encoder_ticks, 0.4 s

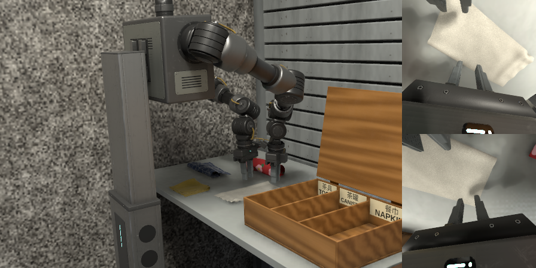R joints 65 -2 -110 60 -60 -11 32, 485 -20 47, -2 4 -100, 86 52 0, 26. L joints 57 11 -99 88 -68 -32 92, 404 60 58, 2 -6 -100, -94 -35 0, 31. Torso joints 930. Base. Camera -636 -1492 639, 46 86 -21, 87 -48 -6
2784,2023,802,2727,1362,1924,2408,26,2698,2178,925,3044,1273,1689,3091,31,930,0,0,2048

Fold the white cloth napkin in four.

2761,2051,852,2730,1352,1892,2532,26,2737,2174,911,2905,1349,1799,2805,31,930,0,0,2048
